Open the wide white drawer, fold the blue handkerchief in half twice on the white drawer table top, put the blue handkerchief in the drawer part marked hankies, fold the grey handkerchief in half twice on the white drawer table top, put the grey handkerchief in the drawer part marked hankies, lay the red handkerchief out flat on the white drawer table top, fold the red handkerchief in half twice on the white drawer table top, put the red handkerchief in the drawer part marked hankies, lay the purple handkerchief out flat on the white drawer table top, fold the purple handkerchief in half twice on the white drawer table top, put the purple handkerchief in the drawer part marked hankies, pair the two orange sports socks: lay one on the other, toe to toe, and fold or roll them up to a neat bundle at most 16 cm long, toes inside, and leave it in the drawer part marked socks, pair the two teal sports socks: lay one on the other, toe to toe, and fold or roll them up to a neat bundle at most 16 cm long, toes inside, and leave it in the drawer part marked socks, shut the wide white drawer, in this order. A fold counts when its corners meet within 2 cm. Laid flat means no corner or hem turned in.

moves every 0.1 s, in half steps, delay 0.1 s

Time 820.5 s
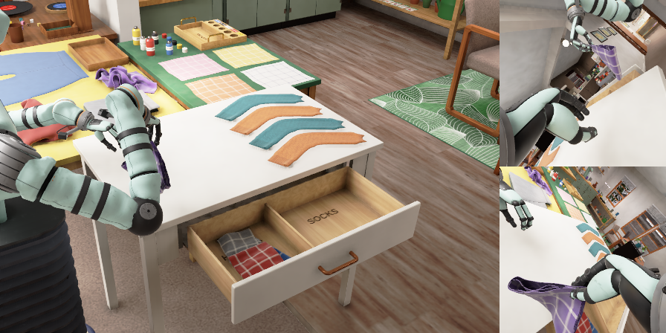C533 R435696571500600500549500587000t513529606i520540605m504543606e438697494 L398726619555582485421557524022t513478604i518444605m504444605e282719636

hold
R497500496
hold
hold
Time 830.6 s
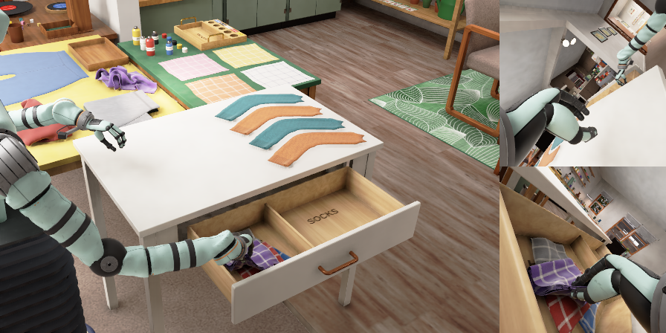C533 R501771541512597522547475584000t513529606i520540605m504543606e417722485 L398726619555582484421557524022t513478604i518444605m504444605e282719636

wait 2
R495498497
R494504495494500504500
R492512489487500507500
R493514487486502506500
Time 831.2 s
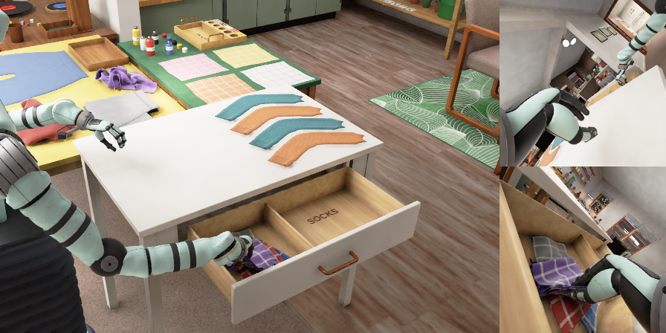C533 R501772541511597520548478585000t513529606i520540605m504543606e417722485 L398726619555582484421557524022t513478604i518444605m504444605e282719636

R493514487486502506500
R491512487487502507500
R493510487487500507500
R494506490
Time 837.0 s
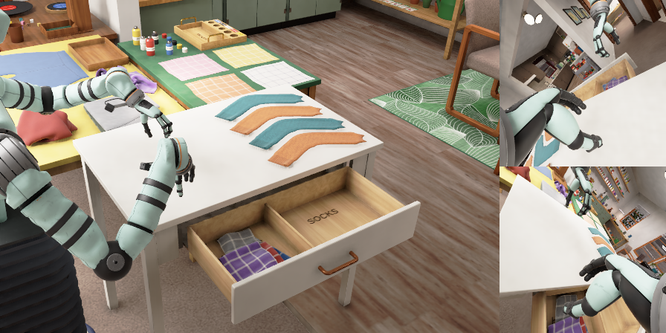C533 R456718556501600506520494598052t513507604i518571605m503571605e422716477 L432715619523597491411524539052t513493604i518428605m503429605e333702649

R423492533500492500500e502504537 L525498499502502505500
R421492532502492501500e501504538 L525498499504502506500
R420492534502492501500e501504543 L523498498504502506500
R417492537500490500500e500504549 L524498496504502506500
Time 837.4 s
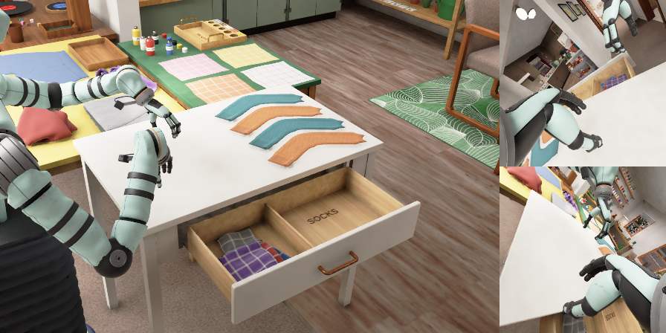C533 R440716564501600506514494599052t513507604i518571605m503571605e421718481 L438714620518598493411519541052t513493604i518428605m503429605e340698648

R412494537499490502500e498504553 L526498497502502505500
R411494539501492503500e496506554 L525498499503502504500
R409496539502492501500e493506559 L523498498504502504500
R406496540500490500500e489506562 L524498496504504506500
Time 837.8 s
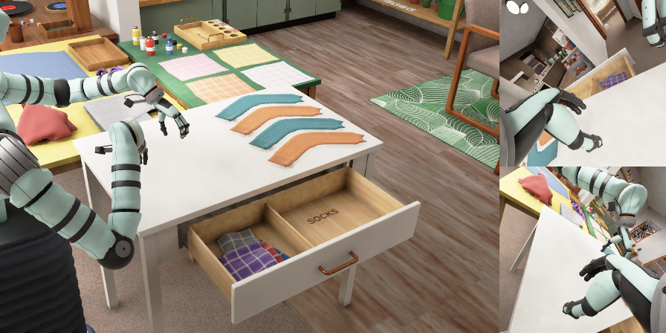C533 R422715573501600506507494600052t513507604i518571605m503571605e420719489 L444714620513599494411514543052t513493604i518428605m503429605e347693645

R403498541500490500500e485504566 L524498496504502506500e549464478
R404496539502492501500e481504564 L523498498504502506500e547464477
R420498531502494501500e482504554 L518498500
R445500522499494502500e486502538 L511498496501500503500
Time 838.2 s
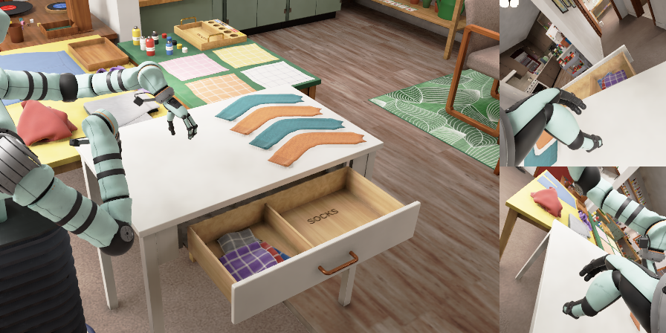C533 R402714582501600507501493600052t513507604i518571605m503571605e418720502 L451714620507600496411508545052t513493604i518428605m503428605e354687643

R470498510
L497500496
hold
hold
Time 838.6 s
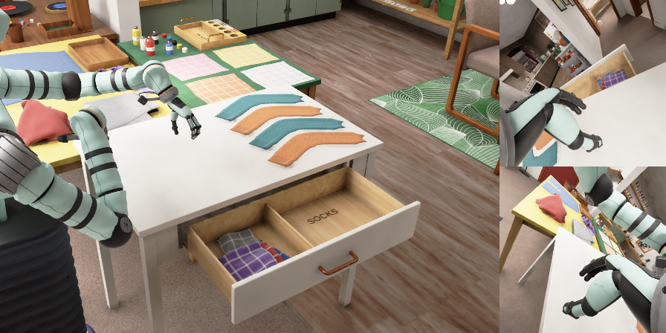C533 R394714585500600506499494600052t513507604i518571605m503571605e416720508 L452714620506600497411507545052t513493604i518428605m503428605e356686642

hold
B500498502
B499494505
R497500496 B497489508
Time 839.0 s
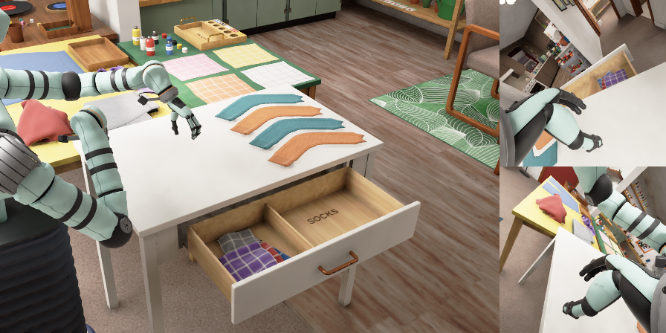C533 R395714585500600506498494600052t513507604i518571605m503571605e416720508 L452714620506600497411507545052t513493604i518428605m503428605e356686642

L497498492 B496485512
B496481516
B495477519
B494473522
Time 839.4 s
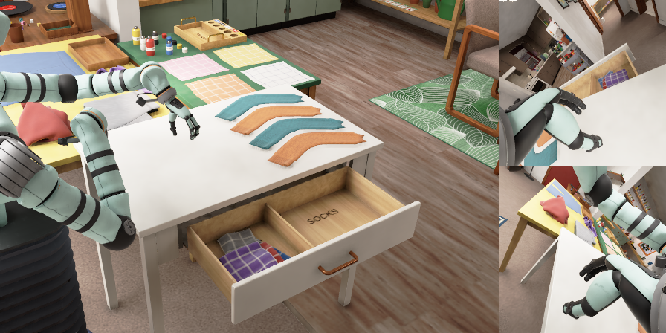C533 R395714581499600506495494600052t513507604i518571605m503571605e419720505 L451714618506600497409507542052t513493604i518428605m503428605e355686636

R497500496 B494470525
B493466529
B492461532
B492457535
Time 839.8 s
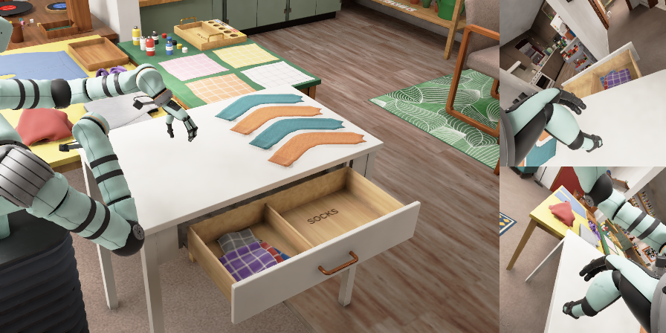C533 R396714574499600506487494599052t513507604i518571605m503571605e426720499 L449714615507600497406507535052t513493604i518428605m503429605e352686626

B491454537
B491452540
B490448543
B490445545
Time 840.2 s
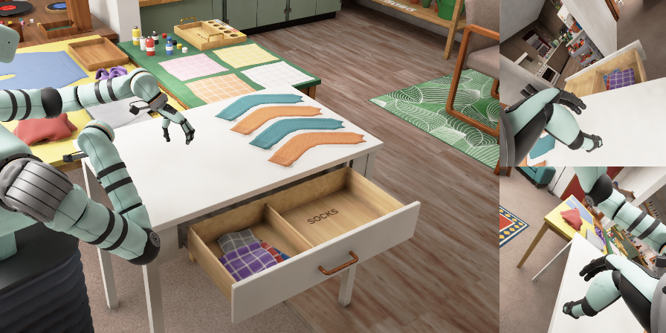C533 R399714562498600506476494597052t513507604i518571605m503571605e437720492 L448714609507600498403507524052t513493604i518428605m503428605e349686609

B489442548
B489439550
B489437552
B488435553
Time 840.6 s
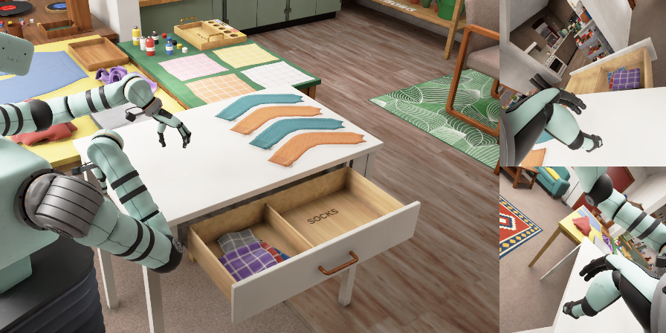C533 R404714549497600506462494592052t513507604i518571605m503571605e453720485 L445714603507600499401507509052t513493604i518428605m503428605e348686588

B487434554
B487432557
B488430558
R495500506500500500500 B488428559
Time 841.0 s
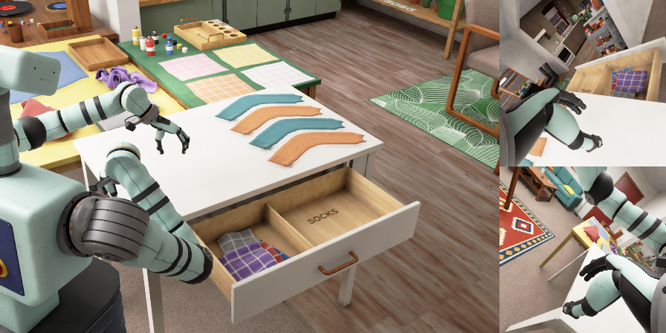C533 R415714532496600505445493583052t513507604i518571605m503571605e476720479 L445714592507600501401507490052t513493604i518428605m503428605e353686557

B488428559
L501496494 B487427559
B487426560
B487427561
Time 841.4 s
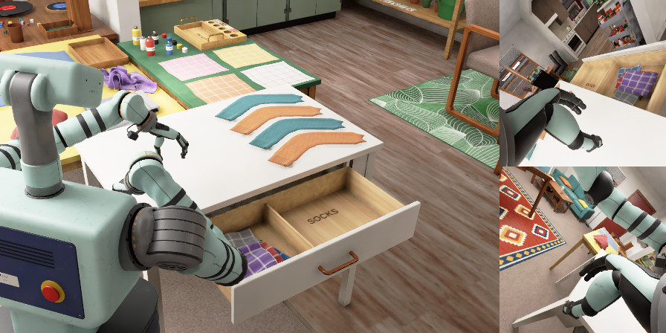C533 R426714521495600505433493574052t513507604i518571605m503571605e492720478 L446714585507600502404507475052t513493604i518428605m503428605e360686538

B487427561
B487427560
B488428559
R508500506 B488428559
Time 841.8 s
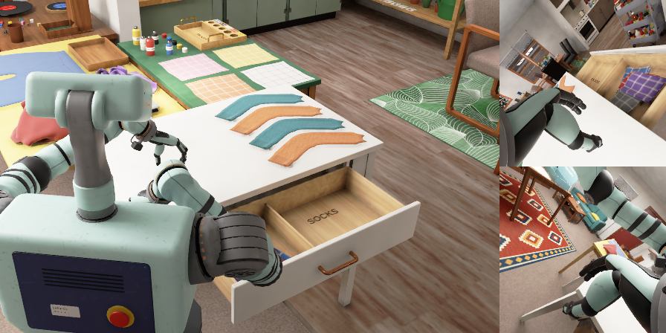C533 R441714507495600504419493558052t513507604i518571605m503571605e519720480 L447714574507600503411508455052t513493604i518428605m503429605e378685509

B488429558
B488430557
L498498499 B488432556
B488435554
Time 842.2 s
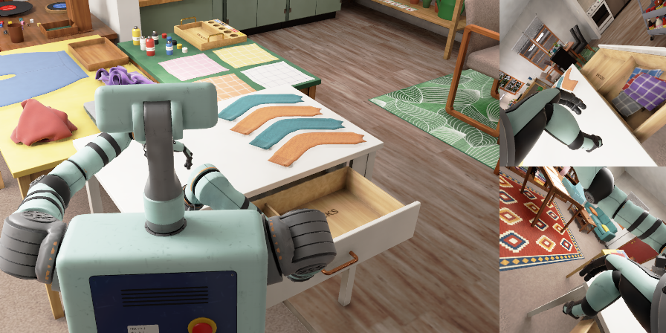C533 R457715501494600503411493545052t513507604i518571605m503571605e535720484 L453714569506600504419507442052t513493604i518428605m503428605e391685494

B489437552
B489438551
B489441549
B489444546
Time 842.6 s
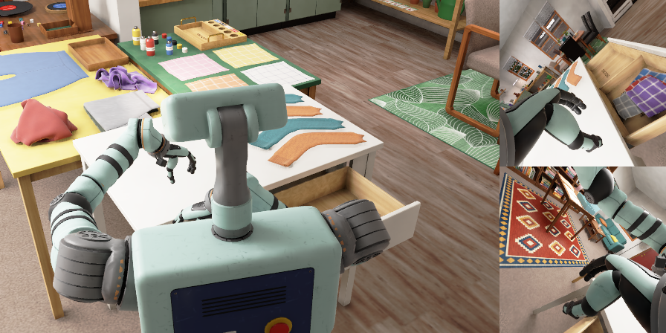C533 R471715496494600502405493529052t513507604i518571605m503571605e552720492 L456714562505600505430507429052t513493604i518428605m503428605e409685479

B490446544
B491449542
B491453539
B491457536
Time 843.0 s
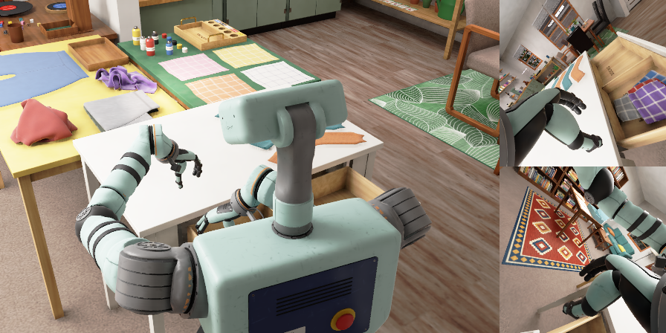C533 R485714494493600501402493516052t513507604i518571605m503571605e565720501 L462714557504600506440507420052t513493604i518428605m503428605e425685468

B492460533
B493463530
B493467527
B494472524
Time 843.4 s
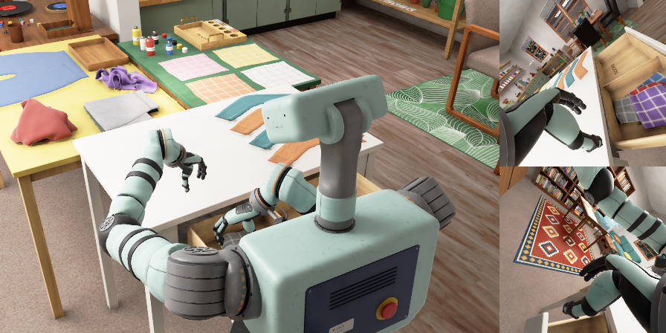C533 R496715493493600500400493506052t513507604i518571605m503571605e574720509 L466714554504600506449507414052t513493604i518428605m503428605e438685462

B495475521
B496479517
B496484513
B497488510
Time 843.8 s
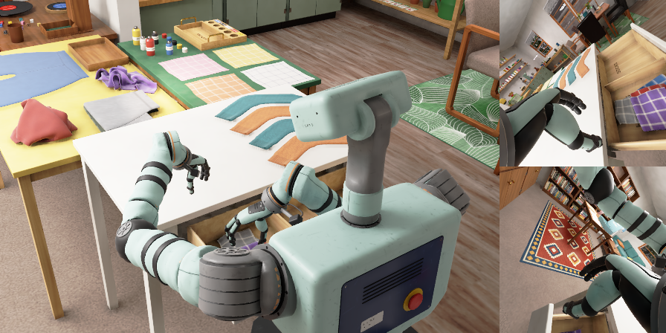C533 R502715494493600500400493499052t513507604i518571605m503571605e580720515 L468714552503600506454507411052t513493604i518428605m503428605e447685458

B498492507
B499496503
B500496501
B500492500
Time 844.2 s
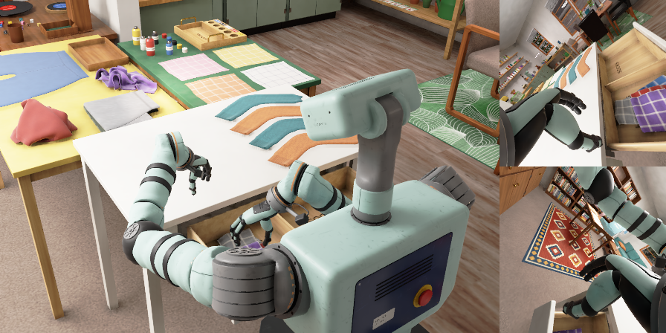C533 R505715494493600499400493497052t513507604i518571605m503571605e582720516 L469714552503600506456507410052t513493604i518428605m503428605e450685457

B500485500
B500476500
B500468500
B500462499
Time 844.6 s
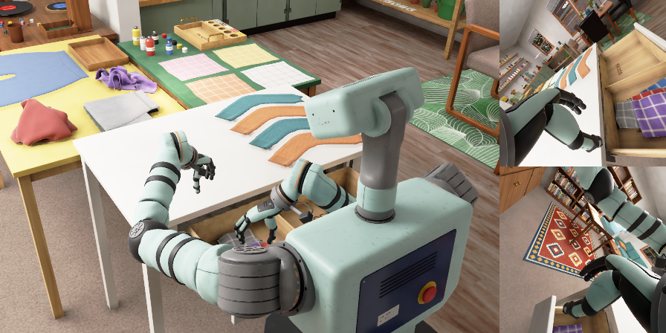C533 R509715497494600500400494497052t513507604i518571605m503571605e587720520 L473714554504600506456507410052t513493604i518428605m503429605e456685461

B500456499
B500450500
B500444500
B500440500
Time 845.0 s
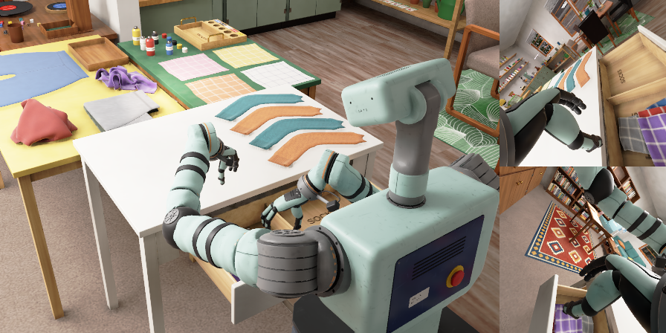C533 R525715508493600500400493497052t513507604i518571605m503571605e603720531 L490714566503600506456507410052t513493604i518428605m503428605e472685472

L506496501 B500436500
B500433500
B500431499
B500430499
